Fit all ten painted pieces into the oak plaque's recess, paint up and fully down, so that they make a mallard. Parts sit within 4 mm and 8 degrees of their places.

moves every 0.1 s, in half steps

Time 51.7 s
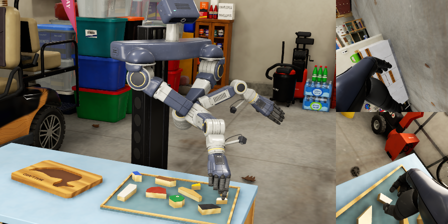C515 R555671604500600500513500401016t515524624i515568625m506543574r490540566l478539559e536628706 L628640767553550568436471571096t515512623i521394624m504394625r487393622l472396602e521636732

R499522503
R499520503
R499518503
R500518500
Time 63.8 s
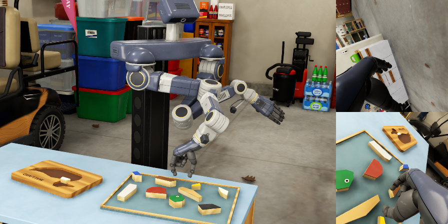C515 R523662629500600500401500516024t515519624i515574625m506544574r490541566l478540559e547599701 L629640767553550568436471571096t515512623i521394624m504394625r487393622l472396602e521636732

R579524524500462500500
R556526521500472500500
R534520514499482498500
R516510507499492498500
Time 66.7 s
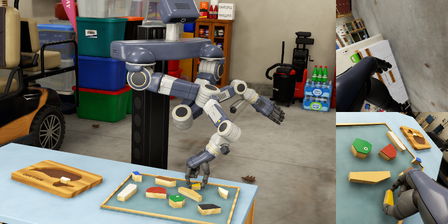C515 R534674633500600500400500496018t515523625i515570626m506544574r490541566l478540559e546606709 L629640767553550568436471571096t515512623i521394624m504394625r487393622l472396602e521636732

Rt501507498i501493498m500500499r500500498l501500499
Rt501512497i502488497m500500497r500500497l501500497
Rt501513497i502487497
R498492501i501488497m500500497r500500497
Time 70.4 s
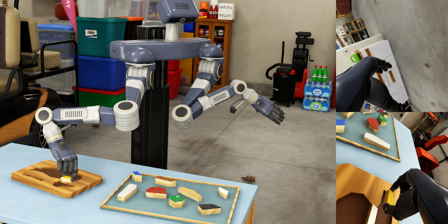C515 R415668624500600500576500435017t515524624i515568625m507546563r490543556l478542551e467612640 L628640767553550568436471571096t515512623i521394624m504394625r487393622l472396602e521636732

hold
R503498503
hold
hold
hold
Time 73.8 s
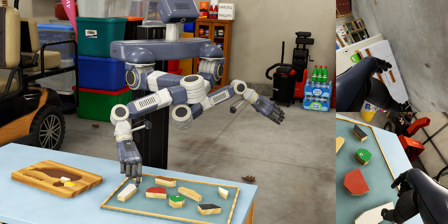C515 R480661607500600500541500409034t515512624i515581625m506543574r490540566l479539559e528588659 L628640767553550568436471571096t515512623i521394624m504394625r487393622l472396602e521636732

R617498474498524501500e569474591
R617500474498524501500e557474589
R612504474500522500500e545480579
R597514478500520500500e527490556
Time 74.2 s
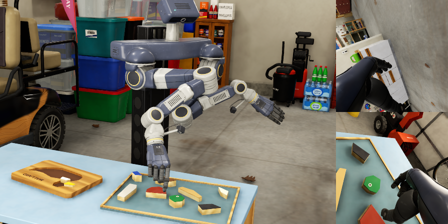C515 R505662602500600501525501403034t515513624i515581625m506543574r490540566l479539559e541583678 L628640767553550568436471571096t515512623i521394624m504394625r487393622l472396602e521636732

R579524481498516501500e519498542
R556524488498512501500
R536518492500508500500
R516510498
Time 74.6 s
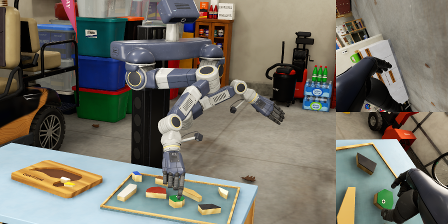C515 R516667599500600501517501401034t515513624i515581625m506543574r490540566l479539559e543583684 L628640767553550568436471571096t515512623i521394624m504394625r487393622l472396602e521637732

hold
hold
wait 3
R496500501
hold
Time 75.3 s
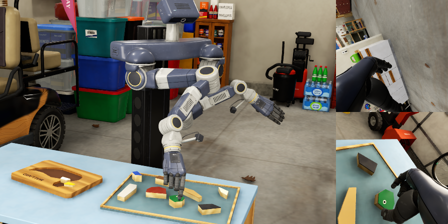C515 R516668599500600500517500401034t515513624i515581625m506543574r490540566l479539559e543583684 L628640767553550568436471571096t515512623i521394624m504394625r487393622l472396602e521637732

hold
hold
R498506501
R500514500497502499500
R500518500
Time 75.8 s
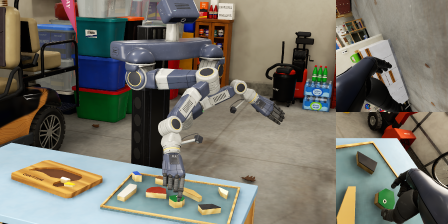C515 R516669599500600500516500401034t515513624i515581625m506543574r490540566l479539559e543585684 L628640767553550568436471571096t515512623i521394624m504394625r487393622l472396602e521637732

R501518502
R499514503
R498508501
R498504501
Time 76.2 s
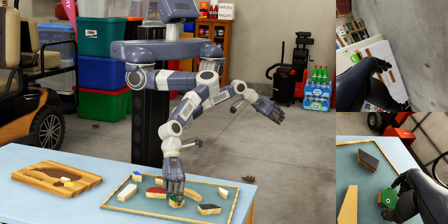C515 R516673599500600500516499401034t515513624i515581625m506543574r490540566l479539559e543588684 L628640767553550568436471571096t515512623i521394624m504394625r487393622l472396602e521637732

hold
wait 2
Rt500505500i500495500
hold
Rt500505500i500495500
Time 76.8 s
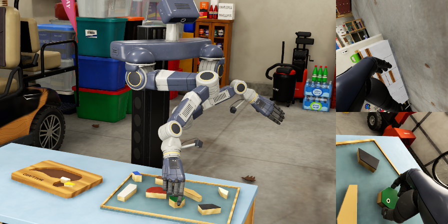C515 R516673599500600499516499401031t515515624i515578625m506543574r490540566l479539559e543588684 L628640767553550568436471571096t515512623i521394624m504394625r487393622l472396602e521637732

Rt500504500i500496500
Rt500502500i500498500
Rt501507499i501493499m500500499r500500499l500500499
Rt501512498i502489498m500500497r500500497l500500497
Rt501512498i502488498
R499490503t500513498i501487498m500500497r500500497
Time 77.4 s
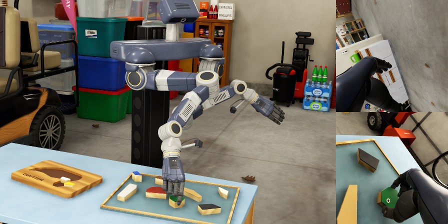C515 R516673599500600499516499401026t515518624i516575625m507543571r490540563l479539557e543588684 L628640767553550568436471571096t515512623i521394624m504394625r487393622l472396602e521637732

R499478503m500500497r500500497l501501498e500476500
R493466503500504500500t501513498m500500497l501501498
R481460506500512500500m500500497r500500497l501501498
R465460510500524500500m500500497r500501497l500500498
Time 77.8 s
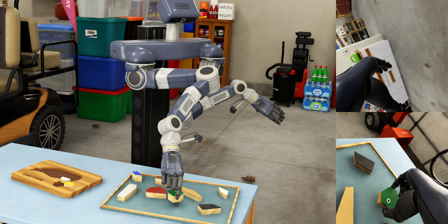C515 R515668599500600499514499401026t515518624i515575625m507543568r490540561l479540555e543582684 L628640767553550568436471571096t515512623i521394624m504394625r487393622l472396602e521636732

R446464515500538500500
R422472521500554500500m500500497r500501497l500500498e493456499
R401484527500568500500e486454486
R389494530500576500500e485466480
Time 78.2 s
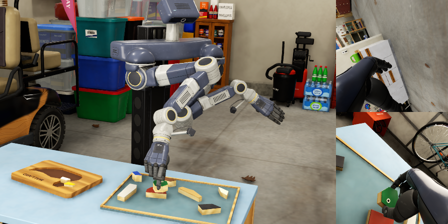C515 R501661602500600499480499402026t515518624i515575625m507544565r490541558l479540552e542573684 L628640767553550568436471571096t515512623i521394624m504394625r487393622l472396602e521637732

R389498530501576502500m500501498r500501499l500501499e489496478
R388498528501576502500
R385498529500578500500
R383500532500580500500e496572469
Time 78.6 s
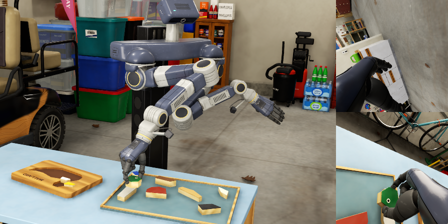C515 R474661609500600499424500434027t515518624i515575625m507544563r490542556l478541551e541578680 L628640767553550568436471571096t515512623i521394624m504394625r487393622l472396602e521637732

R383500530501580502500e481570454
R385500529501580502500e467562440
R385500529500580500500e451550427
R385498529500580500500e437540420
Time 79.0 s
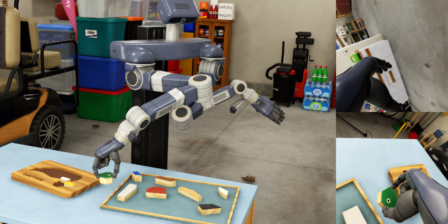C515 R451661615500600500402500482027t515518624i515575625m507545562r490542556l478541551e534590667 L628640767553550568436471571096t515512623i521394624m504394625r487393622l472396602e521637732

R385498531500580500500e421536416
R387498530500580500500e409532418
R387498530500578500500e392520419
R393504528500574500500e385516430
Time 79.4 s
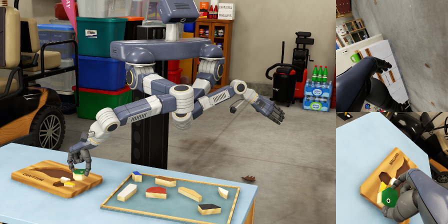C515 R423661622500600500412500548027t515518624i515575625m507545562r490542556l478541551e514596648 L628640767553550568436471571096t515512623i521394624m504394625r487393622l472396602e521637732

R409516526498564501500e390520447
R431522521498548501500e410516465
R454522514500532500500
R473516509500518500500
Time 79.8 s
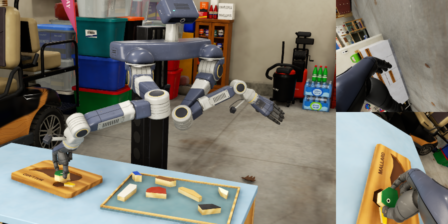C515 R407665626500600501437500578027t515518624i515575625m507545562r490542556l478541551e494600640 L628640767553550568436471571096t515512623i521394624m504394625r487393622l472396602e521637732

R489506504498508501500
hold
hold
hold
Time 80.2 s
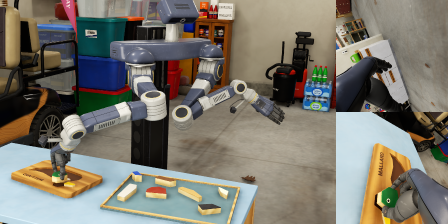C515 R406666626500600500440500580027t515518624i515575625m507545562r490542556l478541551e492601639 L628640767553550568436471571096t515512623i521394624m504394625r487393622l472396602e521637732

hold
hold
R503498503
hold
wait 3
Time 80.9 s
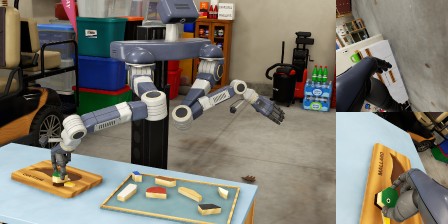C515 R406666626500600500440500580027t515518624i515575625m507545562r490542556l478541551e492601640 L628640767553550568436471571096t515512623i521394624m504394625r487393622l472396602e521637732

R499502503500502500500
R501506502
R501508502
R501510502
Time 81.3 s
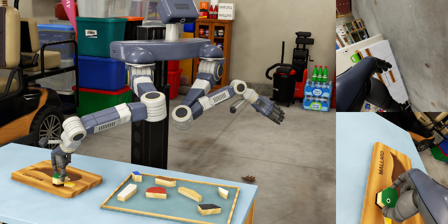C515 R406668626500600500441500580027t515518624i515575625m507545562r490542556l478541551e492602640 L628640767553550568436471571096t515512623i521394624m504394625r487393622l472396602e521637732

R500510504
R500510504
R499510503
R501512502
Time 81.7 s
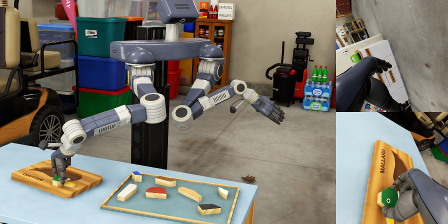C515 R406670626500600500441500580027t515518624i515575625m507545562r490542556l478541551e491603640 L628640767553550568436471571096t515512623i521394624m504394625r487393622l472396602e521637732

R501510502
hold
R499500503
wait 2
R501498502t501510499i501490499r500501499
Rt500503500i500497500r500501500
Rt500499500i500501500r500499500
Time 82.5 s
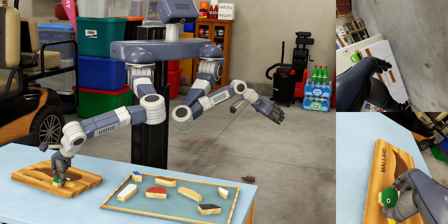C515 R406672626500600500441500580027t515518624i515575625m507545562r490542556l478541551e491604640 L628640767553550568436471571096t515512623i521394624m504394625r487393622l472396602e521637732

R501496502t500498500i500502500r500499500
R501490502t500497500i500503500
R503482503499498498500t500497500i500503500e504486499
R513472501500494500500t500497500m500500501r500500501e517476500
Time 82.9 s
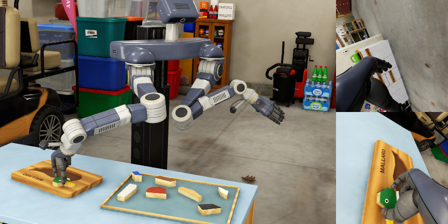C515 R406669626501600500440500580033t515514624i515579625m507545562r490542556l478541551e491603640 L628640767553550568436471571096t515512623i521394624m504394625r487393622l472396602e521637732

R530466499500490500500m500499505r500499504l501498503e537480507
R553462498500484500500i500501500m500499506l501498506e561482517
R576462495500478500500m500500506r500499507l500499504e584482531
R601474494500470500500m500500506l500499502e604486549
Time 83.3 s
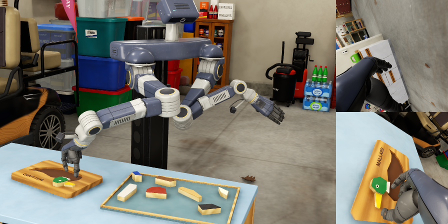C515 R420662625500600500429500570034t515513624i515580625m507544569r491540562l479540556e504598644 L628640767553550568436471571096t515512623i521394624m504394625r487393622l472396602e521637732

R620488493500466500500m500500505r500500504l500500502e610488564
R629496493500462500500m500500504e607494578
R629498493500462500500r500500502l500500502e597494586
R627500494500462500500l500500502e584498591
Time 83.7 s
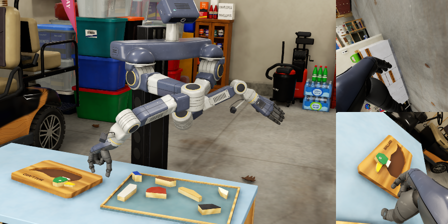C515 R445661623500600500414500550034t515513624i515580625m507544574r491540565l479539558e528596660 L628640767553550568436471571096t515512623i521394624m504394625r487393622l472396602e521637732

R627498494500462500500e572496594
R628498496502460499500e562492596
R628498496502460499500e551492594
R628500496500462500500e537498586
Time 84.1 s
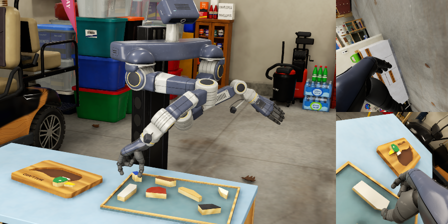C515 R473661622500600500402500522034t515513624i515580625m507544574r491540566l478539559e542595681 L628640767553550568436471571096t515512623i521394624m504394625r487393622l472396602e521637732

R628500498499462498500e529496583
R628500498499462498500e521496573
R628500498502462499500e515498563
R627498499500462500500e510498556 Le499494496
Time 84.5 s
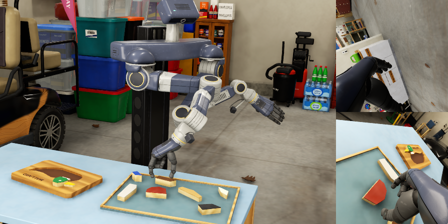C515 R505661621500600500401500490034t515513624i515580625m507544574r491540566l478539559e547595699 L628640767553550568436471571096t515512623i521394624m504394625r487393622l472396602e521637732

R627498499499460498500e506500547
R627500500499460498500e504498542
R626500501500462500500e502500532
R627502500500462500500e500506517
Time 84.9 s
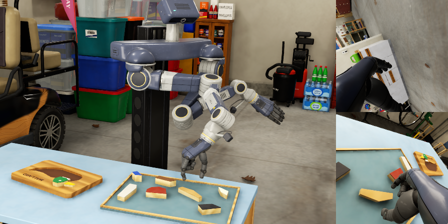C515 R533661621499600500408499461034t515513624i515580625m507544574r491540566l478539559e548595708 L629640767553550568436471571096t515512623i521394624m504394625r487393622l472396602e521636732

R623506500500462500500e499510509
R607516502499466498500e499512503
R586524504501472497500e499512496
R562524503501480497500
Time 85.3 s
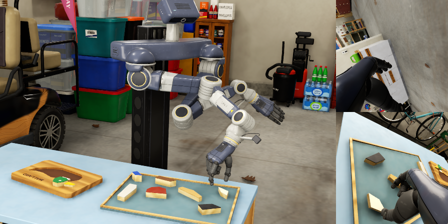C515 R554665621499600500419499442034t515513624i515580625m507544574r491540566l478539559e548597709 L629641767553550568436471571096t515512623i521394624m504394625r487393622l472396602e521636732

R539520500499488498500
R517510500
hold
hold
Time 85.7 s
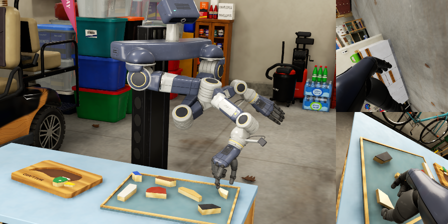C515 R559667621500600500422500437034t515513624i515580625m507544574r491540566l478539559e547599709 L629640767553550568436471571096t515512623i521394624m504394625r487393622l472396602e521636732

hold
R498500501
R498506501t500508500i500492500
R496516501t500503500i500497500
R496522501t501507499i501493499m500500499r499500498l500500499
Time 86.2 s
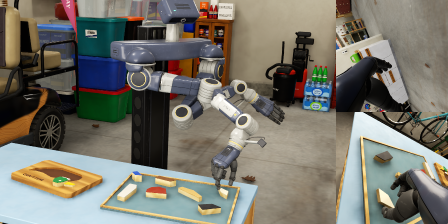C515 R559669621500600500422500437027t515517624i515576625m507544574r491540566l478539559e547600708 L629640767553550568436471571096t515512623i521394624m504394625r487393622l472396602e521636732

R498526501t500504500i500495500m500500501r499500500l501500500
R498522501i500496500
R498514501t500503501i500497501m500500501r500500501l500500501
R498506501t500501500i500498500
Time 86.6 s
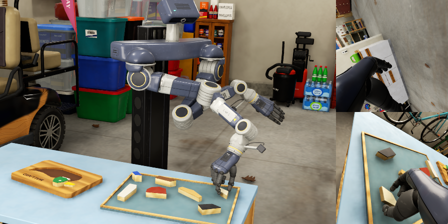C515 R559674621500600500422500437021t515521625i515571625m507544575r490540566l479539559e547603708 L629640767553550568436471571096t515512623i521394624m504394625r487393622l472396602e521636732

Rt501507499i501493499m500500498r500500499l500500499
Rt500502500i500499500m499500500r501500500l501500500
Rr501500500
Rm500500501r500500501l500500501
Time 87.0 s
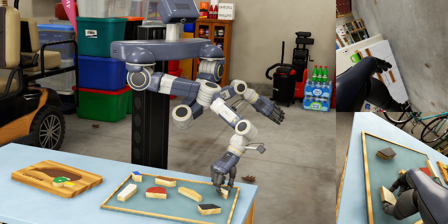C515 R559674621500600500422500437018t515524625i515569626m506544574r490540566l479539560e547603708 L629640767553550568436471571096t515512623i521394624m504394625r487393622l472396602e521636732

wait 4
Rt500506500i500495500
hold
Rt500506500i500494500
Rt500502499i500498499
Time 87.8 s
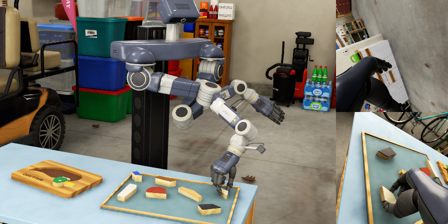C515 R559674621500600500422500437012t515528625i515566626m506544574r490540566l478539560e547603708 L629640767553550568436471571096t515512623i521394624m504394625r487393622l472396602e521636732

Rt500506498i500494498m500500499r500500499l501500499
Rt500511497i501489497m500500497r500500497l501500497
Rt501513496i502487496
Rm500500497r500500497
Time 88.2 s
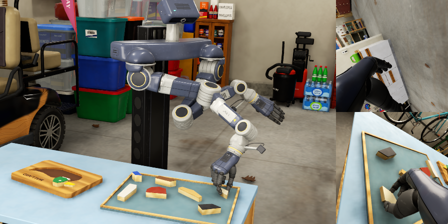C515 R559674621500600500422500437010t515529624i515565625m507544572r490540564l479539558e547603708 L629640767553550568436471571096t515512623i521394624m504394625r487393622l472396602e521636732

R496492501t501513497m500500497r500500497l501500497
R496478501m500500497r500500497
R491466499m500500497r500500497e505474502
R480460497500504500500i501488497m500500497r500500497l500500498e504472505
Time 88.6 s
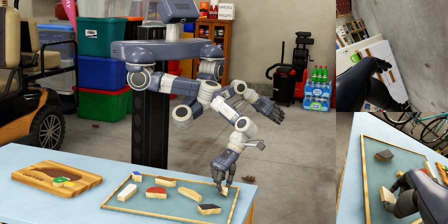C515 R558670621500600500422500437010t515529624i516564625m507544569r490540561l479539555e547600708 L629640767553550568436471571096t515512623i521394624m504394625r487393622l472396602e521636732

R459460495500508500500e503478503
R438464491500512500500m500500497r500501497l500500498e503480501
R415474487500518500500e501484497
R391484486500524500500m500500497l500501499e501488487
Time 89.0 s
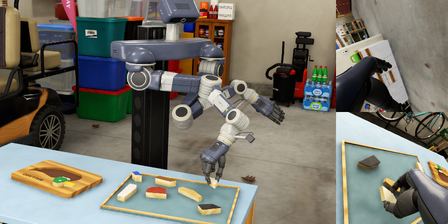C515 R546663619500600500417500445010t515529624i515565625m507544565r491540558l479539553e548596709 L629641767553550568436471571096t515512623i521394624m504394625r487393622l472396602e521636732

R376492487500526500500
R375496490500528500500m500501498r499501499l500501499
R375498494500528500500e497500467
R376500498501526502500e497498465
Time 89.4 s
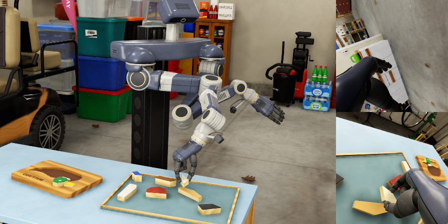C515 R519662616501600500407501463010t515529624i515565625m507545563r490541557l478541552e548595704 L628640767553550568436471571096t515512623i521394624m504394625r487393622l472396602e521636732

R377500504501526502500r500502499l500501499e495500461
R376498507498528501500e492500454
R376498509498528501500e490498448
R378498513500526500500e486502443
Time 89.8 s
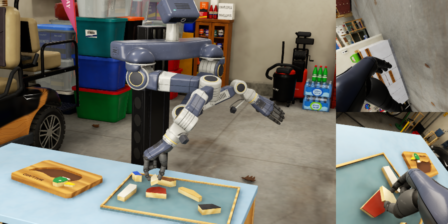C515 R491662617500600500401500483011t515529624i515565625m507545563r490543556l478542551e546594694 L628640767553550568436471571096t515512623i521394624m504394625r487393622l472396602e521636732

R377498517500526500500e481502437
R377498522501528502500e478502435
R379500525501528502500e472502431
R380498529498526501500e465502428
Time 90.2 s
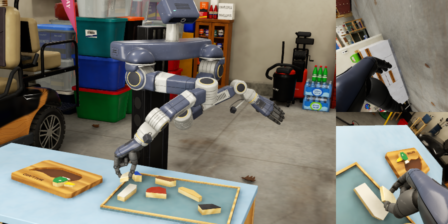C515 R465662621500600500400500504011t515529624i515565625m507545563r490543556l478542551e541594679 L628640767553550568436471571096t515512623i521394624m504394625r487393622l472396602e521636732

R379498532498526501500e460504428
R381498535501526502500e450506423
R380498540501528502500e441506423
R382498543498528501500e430504423
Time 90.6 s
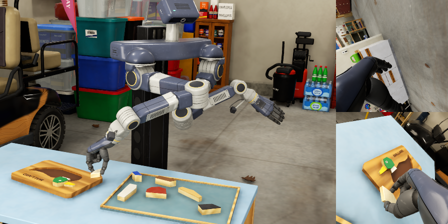C515 R438662629500600500403500524011t515529624i515565625m507545563r490543556l478542551e530594662 L628640767553550568436471571096t515512623i521394624m504394625r487393622l472396602e521636732

R381498548498526501500e423502426
R382498550500526500500e413506429
R382498554501526502500e403510436
R381498559501526502500e400506443
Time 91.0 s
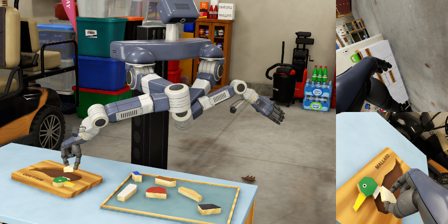C515 R412662639500600500410500543011t515529624i515565625m507545563r490543556l478542551e510595646 L628640767553550568436471571096t515512623i521394624m504394625r487393622l472396602e521636732

R383504562498528501500e390510452
R384514566498528501500e379520462
R392520565501524502500e389522476
R409524558501520502500e400524488
